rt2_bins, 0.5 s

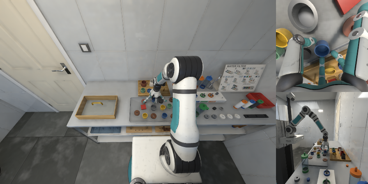R 567 13 40, -1 0 -100, 100 6 -1, 58, tips 0 -37 146, 112 -36 130, 22 30 147, -22 30 146, -111 -36 131. Base. Camera 20 186 820, 64 -1 -77, -1 -100 0

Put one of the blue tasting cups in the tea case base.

0 128 128 125 128 128 128 170 128 131 128 127 128 129 126 124 128 131 125 128 128 128 128 128 128 128
